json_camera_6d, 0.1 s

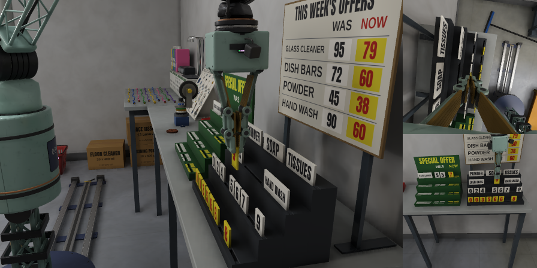R 77 19 743, 2 97 25, -98 7 -20, 4. Camera 1245, 0 -96 -26
{"arm": {"position": [0.077, 0.019, 0.743], "rotation": [0.207, 0.238, -0.949, -0.978, 0.068, -0.196], "gripper": 0.004}}

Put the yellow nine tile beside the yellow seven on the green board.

{"arm": {"position": [0.082, -0.010, 0.790], "rotation": [0.207, 0.254, -0.945, -0.978, 0.071, -0.195], "gripper": 0.000}}
